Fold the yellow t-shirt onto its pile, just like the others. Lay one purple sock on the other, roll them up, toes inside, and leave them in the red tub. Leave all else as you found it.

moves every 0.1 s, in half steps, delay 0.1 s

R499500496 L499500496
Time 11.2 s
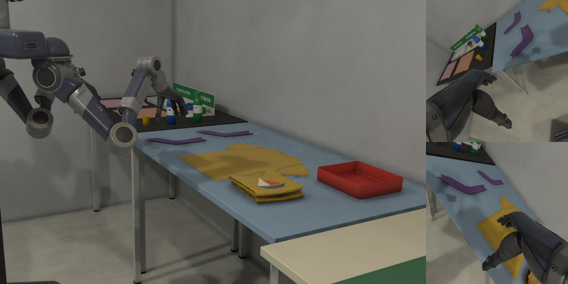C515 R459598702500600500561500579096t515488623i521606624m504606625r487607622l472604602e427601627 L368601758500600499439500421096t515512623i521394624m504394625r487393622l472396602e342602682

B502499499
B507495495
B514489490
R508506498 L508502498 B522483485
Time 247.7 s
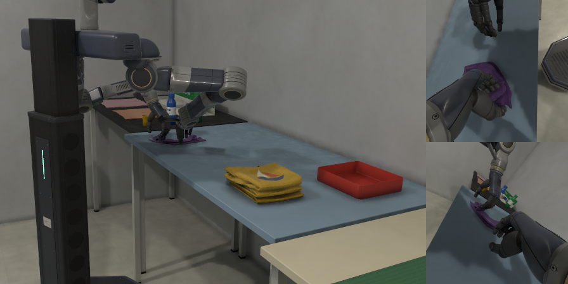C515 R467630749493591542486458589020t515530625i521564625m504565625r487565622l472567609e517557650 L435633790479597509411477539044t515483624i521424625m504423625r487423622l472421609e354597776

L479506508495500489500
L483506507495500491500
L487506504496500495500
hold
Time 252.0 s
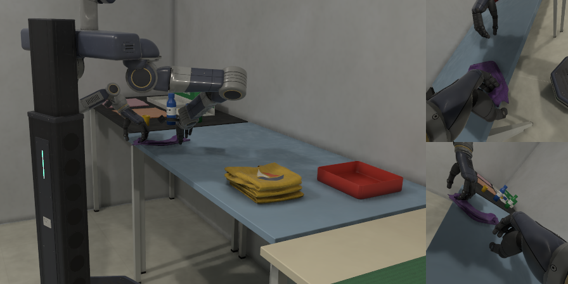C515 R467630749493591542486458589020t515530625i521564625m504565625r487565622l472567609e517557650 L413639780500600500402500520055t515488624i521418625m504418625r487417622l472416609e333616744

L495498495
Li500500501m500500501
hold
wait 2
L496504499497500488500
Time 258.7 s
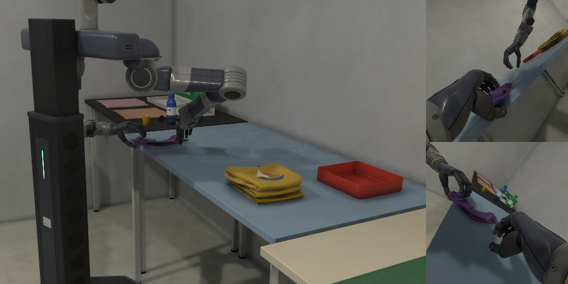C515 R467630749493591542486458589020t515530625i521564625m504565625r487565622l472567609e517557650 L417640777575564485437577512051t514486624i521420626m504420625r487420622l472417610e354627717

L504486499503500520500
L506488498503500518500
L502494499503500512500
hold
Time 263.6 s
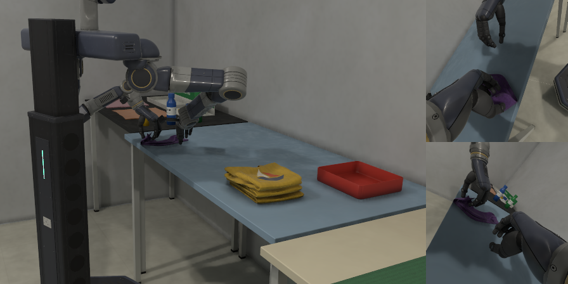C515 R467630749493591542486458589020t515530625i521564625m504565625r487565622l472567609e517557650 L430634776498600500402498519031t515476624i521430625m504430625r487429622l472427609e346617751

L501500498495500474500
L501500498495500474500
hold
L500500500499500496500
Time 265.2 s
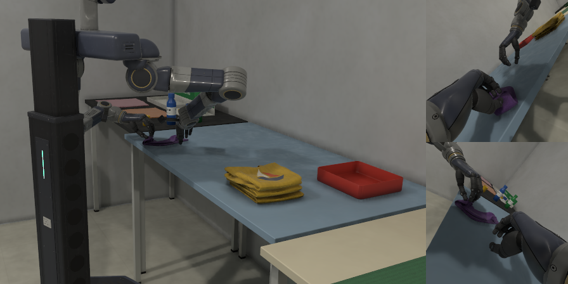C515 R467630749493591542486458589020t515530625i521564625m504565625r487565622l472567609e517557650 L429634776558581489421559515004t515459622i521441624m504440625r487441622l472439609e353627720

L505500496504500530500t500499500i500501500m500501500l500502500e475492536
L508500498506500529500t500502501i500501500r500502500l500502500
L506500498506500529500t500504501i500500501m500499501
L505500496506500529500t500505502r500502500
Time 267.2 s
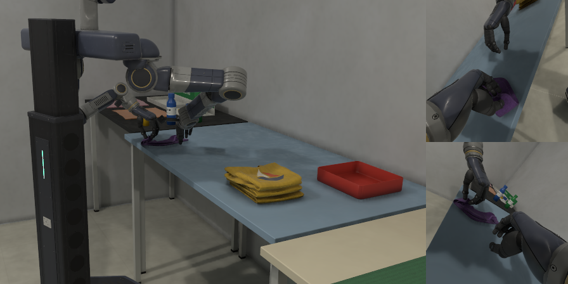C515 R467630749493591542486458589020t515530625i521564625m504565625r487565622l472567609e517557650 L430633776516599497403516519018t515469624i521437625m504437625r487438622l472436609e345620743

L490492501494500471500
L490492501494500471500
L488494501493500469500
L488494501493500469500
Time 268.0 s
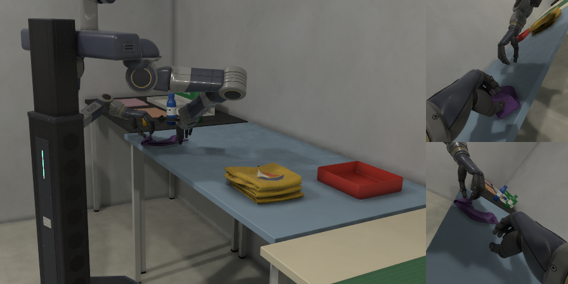C515 R467630749493591542486458589020t515530625i521564625m504565625r487565622l472567609e517557650 L428631776549587491415550517020t515471624i521435625m504436625r487435622l472433609e349626725

L484494500506500529500t500509500i500491500m500491500r500491500l500491500
L482496501507500531500
L484496502506500529500
L488498501505500524500
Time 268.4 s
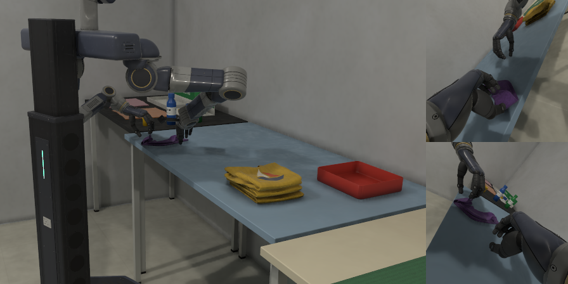C515 R467630749493591542486458589020t515530625i521564625m504565625r487565622l472567609e517557650 L424630777530595494407531518036t515479624i521427625m504427625r487427622l472425609e346624731

L490500501502500516500
L494502500503500510500
L499504498502500506500
L499508498501500504500
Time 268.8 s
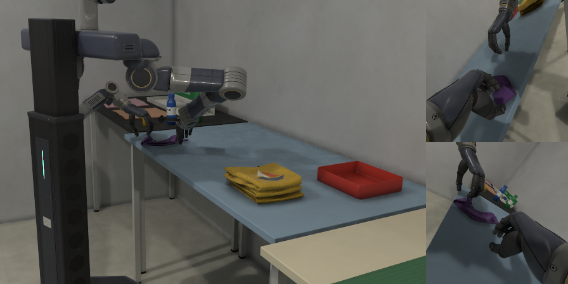C515 R467630749493591542486458589020t515530625i521564625m504565625r487565622l472567609e517557650 L422631777519598496404520519038t515479624i521427625m504427625r487426622l472425609e344622737

L499510498501502504500
L499510498e495498504
L499512498e496500499
hold
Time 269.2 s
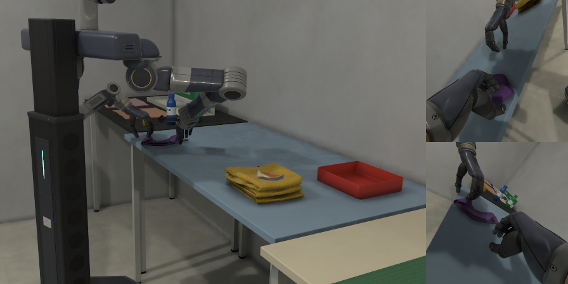C515 R467630749493591542486458589020t515530625i521564625m504565625r487565622l472567609e517557650 L423633777517598497403517519038t515479624i521427625m504427625r487426622l472425609e343622737

hold
hold
L503504497499500496500
L506508498498498492500
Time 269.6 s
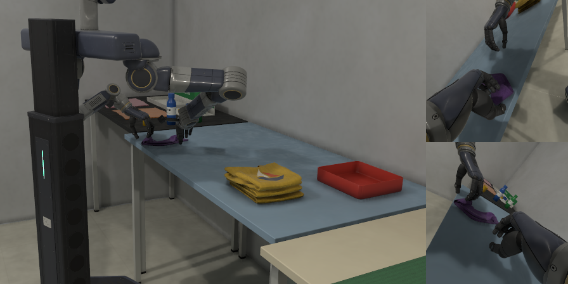C515 R467630749493591542486458589020t515530625i521564625m504565625r487565622l472567609e517557650 L423634777517598497404518519038t515479624i521427625m504427625r487426622l472425609e343622737

L508508498500498494500
L507508496501500496500
L507510496
L508510498
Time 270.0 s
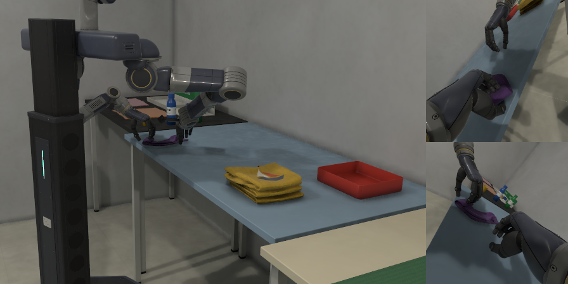C515 R467630749493591542486458589020t515530625i521564625m504565625r487565622l472567609e517557650 L425636777522598496404522519038t515479624i521427625m504427625r487426622l472425609e344623734

L510508497501500504500
L507508496502500506500
L503506497501500504500
hold
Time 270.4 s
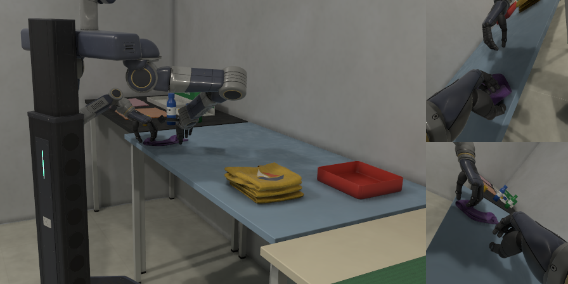C515 R467630749493591542486458589020t515530625i521564625m504565625r487565622l472567609e517557650 L427638776519598497404519519038t515479624i521427625m504427625r487426622l472425609e345623735

Li500500501
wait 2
L503498497498500494500
L508496498497500490500t500501501
L508498498497500490500
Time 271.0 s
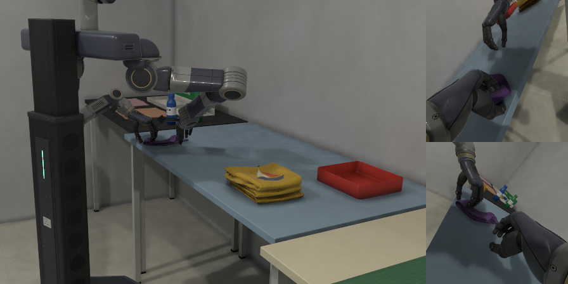C515 R467630749493591542486458589020t515530625i521564625m504565625r487565622l472567609e517557650 L427638776520598496404521519038t515479624i521427626m504427625r487426622l472425609e345623734

L510498497
L510500497t500499500
L509500495501500504500
L509500495503500510500t500499499
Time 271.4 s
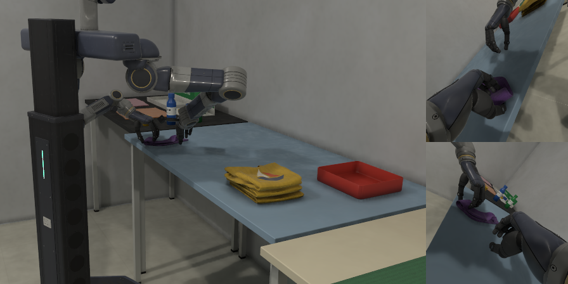C515 R467630748493591542486458589020t515530625i521564625m504565625r487565622l472567609e517557650 L430638776524597495405525519039t515480625i521427626m504427625r487426622l472425609e346624734

L510498497504500513500
L510494497505500517500
L507494496505500519500
L507496496503500520500
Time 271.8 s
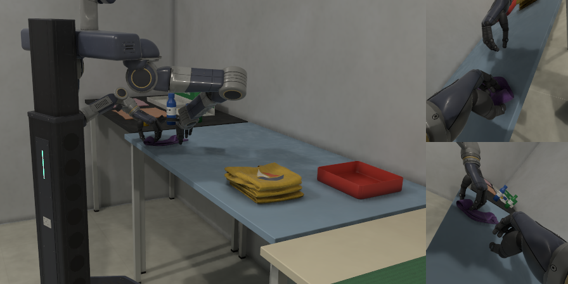C515 R467630749493591542486458589020t515530625i521564625m504565625r487565622l472567609e517557650 L432638776514599497403514519038t515479624i521427626m504427625r487426622l472425609e345621741

L507498496504500522500
L508500498505500526500
L506500498505500526500
L503498497504500513500
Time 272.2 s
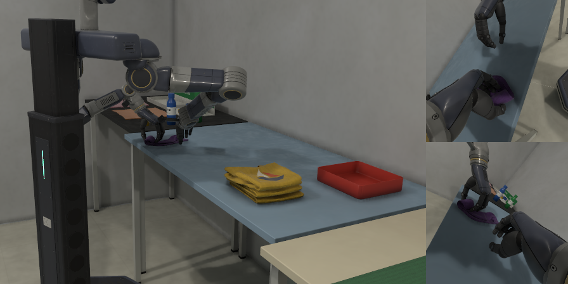C515 R467630749493591542486458589020t515530625i521564625m504565625r487565622l472567609e517557650 L433637775496600501402496519038t515479624i521427626m504427625r487426622l472425609e347617752

L499498498501500504500
hold
hold
L503496497502500508500
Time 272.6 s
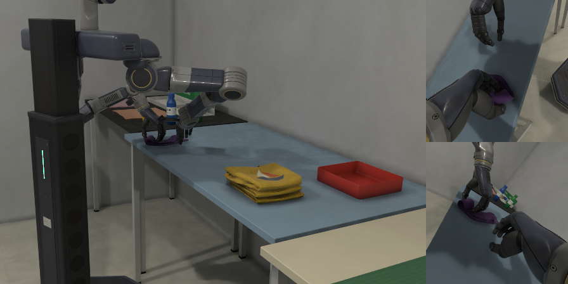C515 R467630749493591542486458589020t515530625i521564625m504565625r487565622l472567609e517557650 L433637775489599502402489519038t515479624i521427626m504427625r487426622l472425609e349615756

L510494497504500515500
L512494497503500518500
L511494495502500516500
L511494495504500513500e524474535
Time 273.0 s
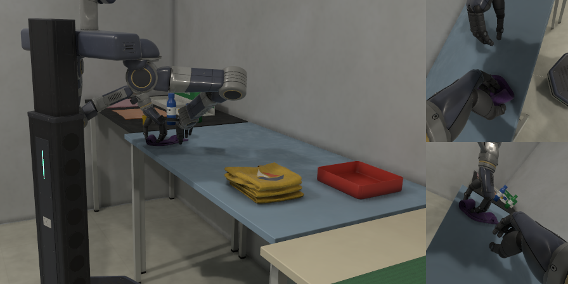C515 R467630749493591542486458589020t515530625i521564625m504565625r487565622l472567609e517557650 L434636775480598504404480519038t515479624i521427626m504427625r487426622l472425609e353612761

L513494496504500513500e526474532
L513494496502500514500
L513492496501500512500
L513494496503500510500
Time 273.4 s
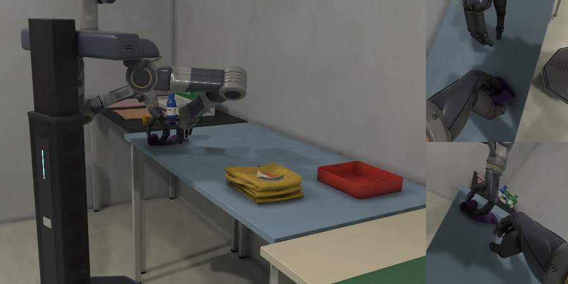C515 R467630749493591542486458589020t515530625i521564625m504565625r487565622l472567609e517557650 L437635774469595506407469518038t515479624i521427626m504427625r487426622l472425609e359606768

L516494498502500508500
L515494496
L513494496
L513496496
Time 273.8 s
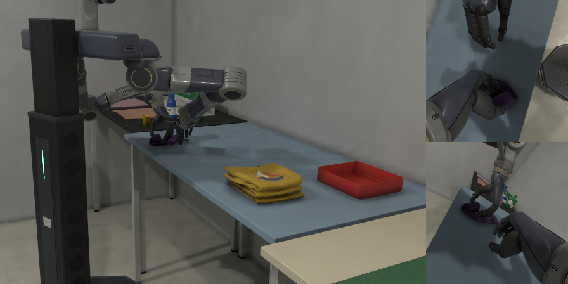C515 R467630749493591542486458589020t515530625i521564625m504565625r487565622l472567609e517557650 L441634774463593507409463518038t515479624i521427626m504427625r487426622l472425609e364603771

L514496498
L516496498501500496500
L513496496500500494500
L508496498
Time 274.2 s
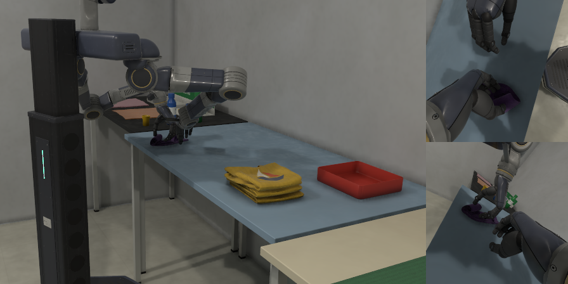C515 R467630749493591542486458589020t515530625i521564625m504565625r487565622l472567609e517557650 L444633773465593507408464518038t515479624i521427626m504427625r487426622l472425609e367602772

hold
hold
L498500499
L498498499499500498500
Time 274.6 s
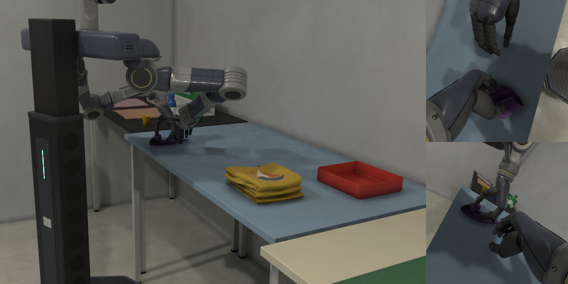C515 R467630749493591542486458589020t515530625i521564625m504565625r487565622l472567609e517557650 L446633773466594507408465518038t515479624i521427626m504427625r487426622l472425609e368602772

L496494499499500496500
L494490500498500494500
L492490500498500494500
L492492500498500494500
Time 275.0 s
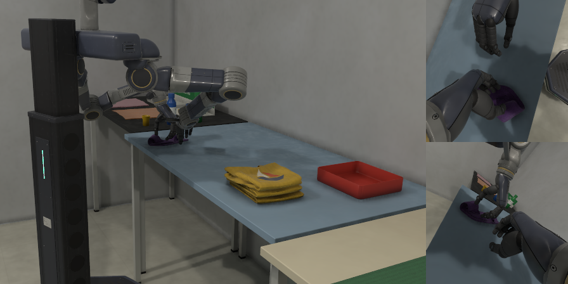C515 R467630749493591542486458589020t515530625i521564625m504565625r487565622l472567609e517557650 L445632773469595506407468518038t515479624i521427626m504427625r487426622l472425609e366603771

L490496501
L488498501
L484500500
L480502502
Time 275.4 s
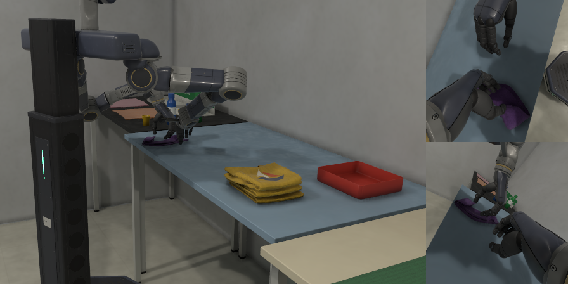C515 R467630749493591542486458589020t515530625i521564625m504565625r487565622l472567609e517557650 L443631774471596505406470518038t515479624i521427626m504427625r487426622l472425609e364604771

L478504502
L479504500
L482506501499500498500
L486508502501500496500
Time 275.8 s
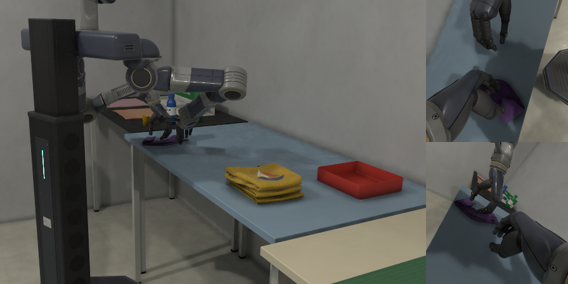C515 R467630749493591542486458589020t515530625i521564625m504565625r487565622l472567609e517557650 L439632774471596505406471518038t515479624i521427626m504427625r487426622l472425609e360606769

L488510501500500492500
L487510499497500488500
L489510499496500485500
L491510498498500484500
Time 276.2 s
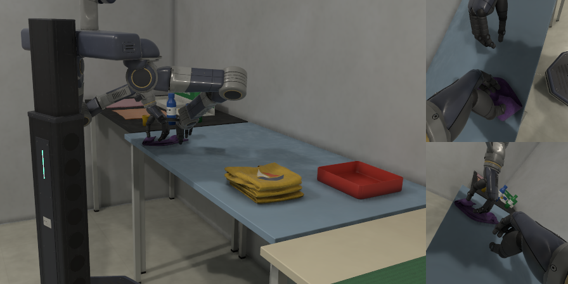C515 R467630749493591542486458589020t515530625i521564625m504565625r487565622l472567609e517557650 L436634775478598504404478519038t515479624i521427626m504427625r487426622l472425609e356609765

L494506500499500490500
hold
hold
L494490500497500488500t500504501i500496500m500496500r500496500l500496500
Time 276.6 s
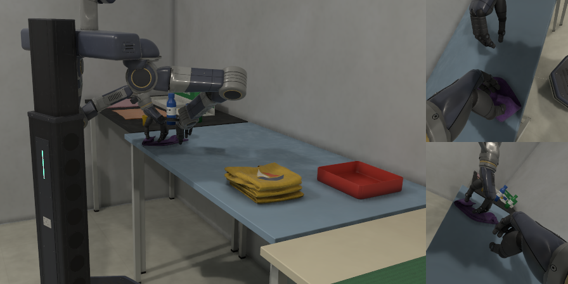C515 R467630749493591542486458589020t515530625i521564625m504565625r487565622l472567609e517557650 L436636775484599503403484519038t515479624i521427626m504427625r487426622l472425609e352612760

L489480499495500476500
L487476499495500474500t500504500e474516466
L488480501495500476500e479514469
L486488502497500480500e485516469
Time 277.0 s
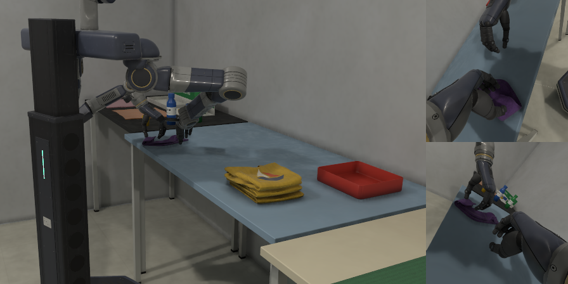C515 R467630748493591542486458589020t515530625i521564625m504565625r487565622l472567609e517557650 L434632775500600500402500519045t515483625i521423626m504423625r487423622l472421609e348615754

L484492502498500484500
L478494504496500487500
L474496505496500487500
L474496505497500490500
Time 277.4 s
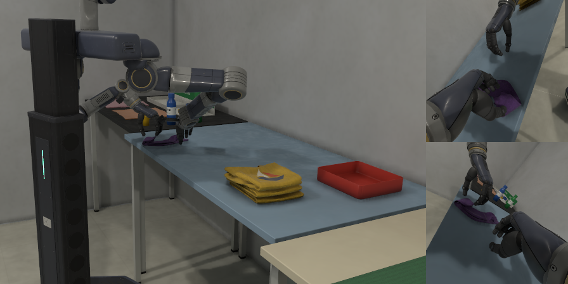C515 R467630749493591542486458589020t515530625i521564625m504565625r487565622l472567609e517557650 L431630776513599497403513519046t515484624i521423626m504423625r487423622l472421609e345619747

L476498505498500494500
L482504503
L488508501
L493512498
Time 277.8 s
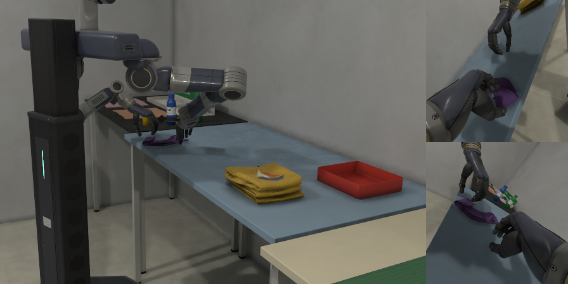C515 R467630749493591542486458589020t515530625i521564625m504565625r487565622l472567609e517557650 L427631777517598496403518519046t515484624i521423626m504423625r487423622l472421609e344621741

L496516499
L498516499
L501514498
L506512498
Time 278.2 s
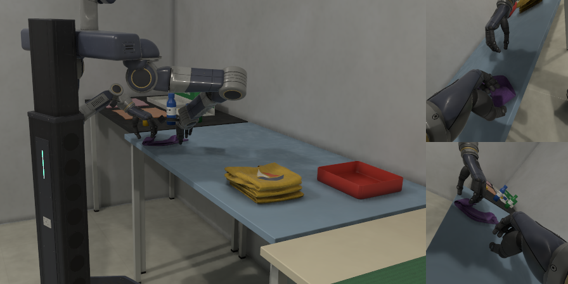C515 R467630749493591542486458589020t515530625i521564625m504565625r487565622l472567609e517557650 L426634777517598496403517519046t515484624i521423626m504423625r487423622l472421609e344622739

L508512498
L505512496
L503510497
L503508497502500501500
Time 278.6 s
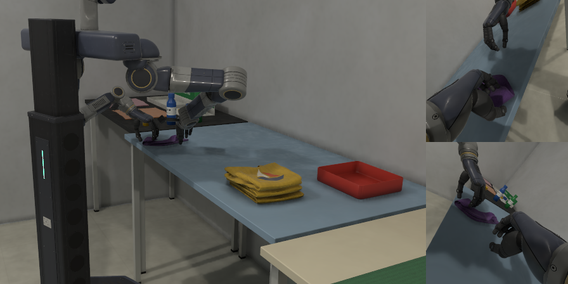C515 R467630749493591542486458589020t515530625i521564625m504565625r487565622l472567609e517557650 L428637776517599496403517519046t515484624i521423626m504423625r487423622l472421609e345622738

L503506497
L501504498
hold
hold
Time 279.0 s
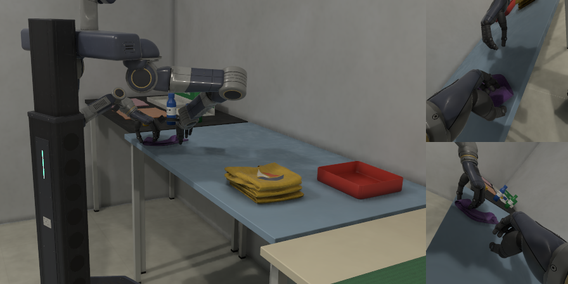C515 R467630749493591542486458589020t515530625i521564625m504565625r487565622l472567609e517557650 L429638776516599497403516519046t515484624i521423626m504423625r487423622l472421609e345623737

hold
Lt500491500i500510499m500509500r500509500l501509500
L498500499t500487500i500514499m500512500r500512500l501512500
Lt500488500m500512500r500512500l500512500
L498498499t500495499i500503499m500501499r500506500l500505500
L498498501501500502500t501483495i500508498m500504498r500505500l500505500
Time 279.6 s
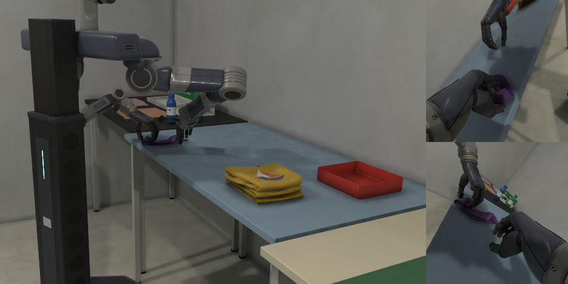C515 R467630749493591542486458589020t515530625i521564625m504565625r487565622l472567609e517557650 L428639776516599497403516519024t515473624i521435625m504433626r487433622l473432609e346623737

L500498500t503473490i499514496m500507497r500504500l500504500
L501498498499500504500t503474490i499515496m500509498
L503496497500500508500t502484494r500503500l500503500
L505496496504500513500t502488496i500510497r500503500l500503500
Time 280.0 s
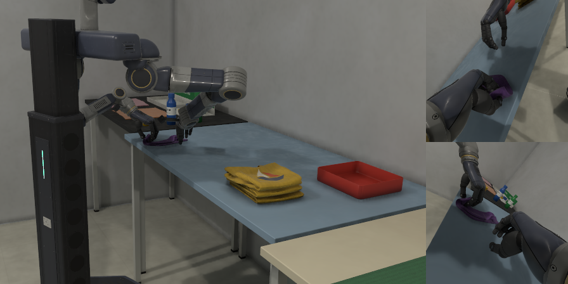C515 R467630749493591542486458589020t515530625i521564625m504565625r487565622l472567609e517557650 L429638776514599497403514519005t516459621i521440624m504438623r487439622l472437609e345622738

L503496497505500519500t501492498i500508498m500503500r500503500l500503500
L503496497505500524500t501496499i500506499r500503500l500503500
L504494499505500524500t500498500i500505499m500502500r500503500
L500496500502500516500t500500501i500504499r500503500l500502500
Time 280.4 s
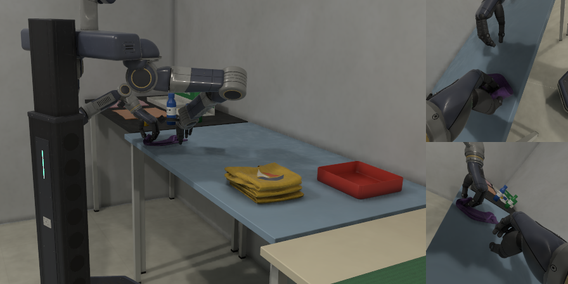C515 R467630749493591542486458589020t515530625i521564625m504565625r487565622l472567609e517557650 L429638776500600500402500519006t516461622i521440625m504439624r487442622l472440609e346619747

Lt500501501i500503500l500502500
Lt500501500i500502500m500501500
Lt500501500r500501500
Li500501500r500501500l500501500
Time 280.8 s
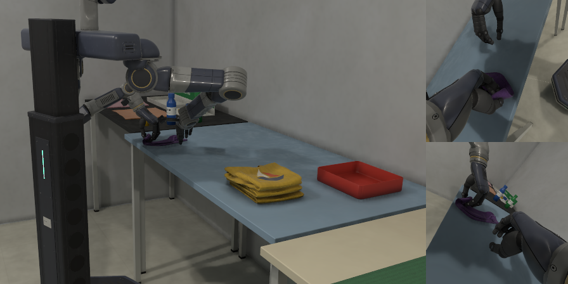C515 R467630749493591542486458589020t515530625i521564625m504565625r487565622l472567609e517557650 L429637776493600501402493519008t516464624i521441625m504440624r487444622l472443609e347617751

L499496498502500506500t500501501m500500501e499488519
L501490498505500517500
L501488498505500526500r500501500
L501488498505500526500m500501500r500502500l501501500
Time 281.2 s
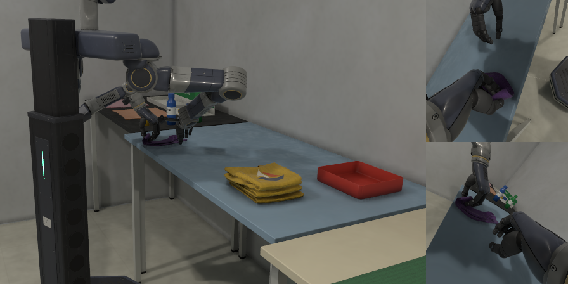C515 R467630749493591542486458589020t515530625i521564625m504565625r487565622l472567609e517557650 L429636776487599503403486519011t515466624i521441625m504440625r487445622l472444609e347614756

L504490499505500526500i500501500
L504490499505500526500l500502500
L503490497505500526500m500501500
L505492496505500526500t500498500
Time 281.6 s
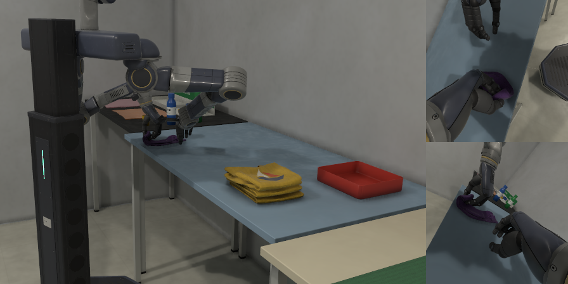C515 R467630749493591542486458589020t515530625i521564625m504565625r487565622l472567609e517557650 L429634776467594506408466518010t515467625i521442626m504441625r487447622l473445609e354608766

L508496498505500524500i500501500
L510496497506500523500i500502500m500501500r500501499
L509496495506500523500l500501500
L511496495504500522500m500502500r500502500
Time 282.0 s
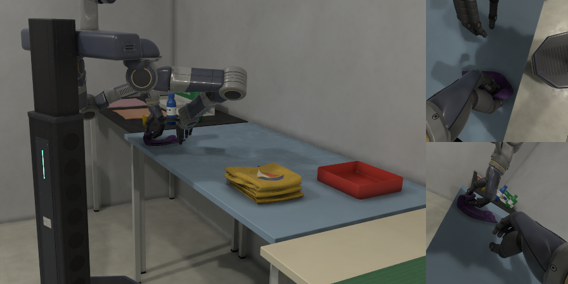C515 R467630749493591542486458589020t515530625i521564625m504565625r487565622l472567609e517557650 L430632776449586510416449516009t515466625i521442626m504442625r487447622l472446609e363602773

L510498497502500516500t500498499i500502499
Lt500497499
Ll501501500
Li500502500
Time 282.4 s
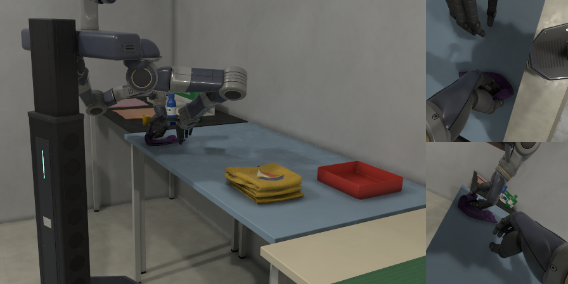C515 R467630749493591542486458589020t515530625i521564625m504565625r487565622l472567609e517557650 L432632776440579512423438515008t515466625i521443625m504443626r487449622l472447609e370598775

hold
hold
L499500498501500502500
L503502497501498502500
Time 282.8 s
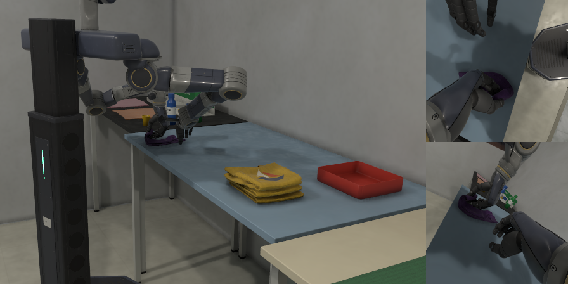C515 R467630749493591542486458589020t515530625i521564625m504565625r487565622l472567609e517557650 L432632776440579512423439515008t515466625i521443626m504443626r487449622l473448609e370598775

L508504498501494504500
L512506499501490504500
L514506498501488504500
L514506498501486502500
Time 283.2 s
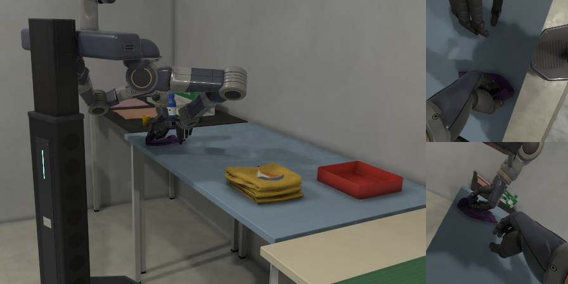C515 R467630749493591542486458589020t515530625i521564625m504565625r487565622l472567609e517557650 L434633775437577509424436510008t515466625i521443626m504443626r487449622l473448609e373597775

L514508498500486500500
L514506498499486498500
L513504501501486496500
L511502501500488494500
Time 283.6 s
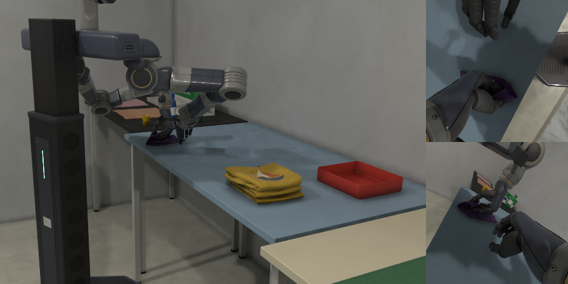C515 R467630749493591542486458589020t515530625i521564625m504565625r487565622l472567609e517557650 L438635775436577502423436502008t515466625i521443626m504443626r487449622l473448609e376597774

L506502500501492496500
L502500499501496498500
hold
hold
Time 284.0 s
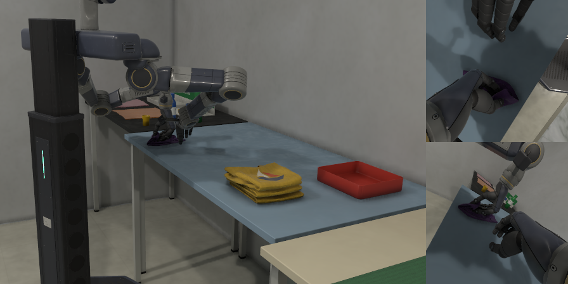C515 R467630749493591542486458589020t515530625i521564625m504565625r487565622l472567609e517557650 L440635775438579499421438497008t515466625i521443626m504443626r487449622l473448609e376598774

hold
L500498500500500485500t500499500i500500499m500499500r500498500l499498500
L500496500501500473500t500504500i500494500m500494500r500492500l499493501
L502494499500500469500t500510500i500487500m500488500r500482500l498484501e456520492
L504494501500500469500t500511500i500486500m500488500l500484500
